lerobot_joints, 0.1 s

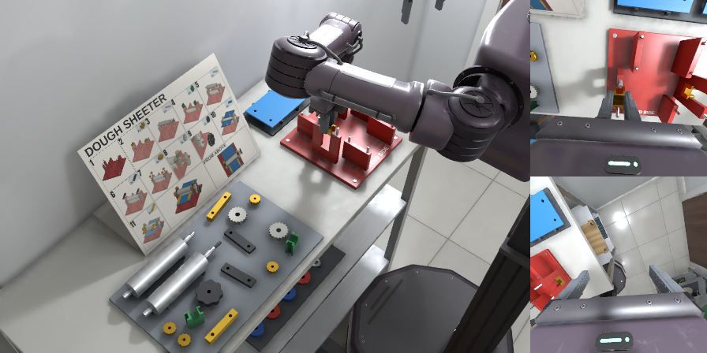R joints 128 66 -136 105 -76 11 -36, 446 -377 217, 0 0 -100, -33 -94 0, 110. L joints 98 22 -115 103 -67 3 -11, 435 68 128, 0 0 -100, 0 -100 0, 19. Torso joints 841. Base. Camera -117 969 1206, 41 -48 -77, -77 -64 0
{"right_j1.pos": 128.1, "right_j2.pos": 65.5, "right_j3.pos": -136.0, "right_j4.pos": 105.0, "right_j5.pos": -76.3, "right_j6.pos": 11.5, "right_j7.pos": -36.0, "right_grip.pos": 100, "left_j1.pos": 98.2, "left_j2.pos": 22.2, "left_j3.pos": -115.0, "left_j4.pos": 102.7, "left_j5.pos": -67.1, "left_j6.pos": 2.5, "left_j7.pos": -10.6, "left_grip.pos": 17, "t1.pos": 840.6, "forward.pos": 0.0, "left.pos": 0.0, "turn_left.pos": 0.0}

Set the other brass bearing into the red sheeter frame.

{"right_j1.pos": 128.1, "right_j2.pos": 65.5, "right_j3.pos": -136.0, "right_j4.pos": 105.0, "right_j5.pos": -76.3, "right_j6.pos": 11.5, "right_j7.pos": -36.0, "right_grip.pos": 100, "left_j1.pos": 96.4, "left_j2.pos": 21.6, "left_j3.pos": -116.0, "left_j4.pos": 101.3, "left_j5.pos": -65.9, "left_j6.pos": 1.1, "left_j7.pos": -11.4, "left_grip.pos": 0, "t1.pos": 840.5, "forward.pos": 0.1, "left.pos": 0.2, "turn_left.pos": 0.0}
